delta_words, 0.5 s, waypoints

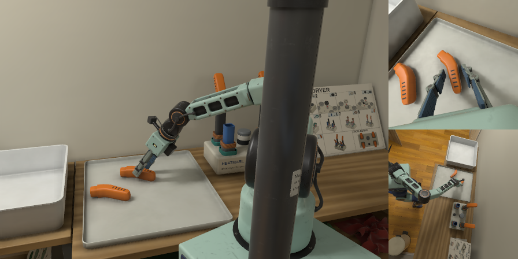R -178 562 1089, -51 82 27, 46 0 89, 49. Base. Camera 608, 0 35 94, 100 -1 0

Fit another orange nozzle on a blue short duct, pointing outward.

R down 13 near 1 tipaway 0 B500500500
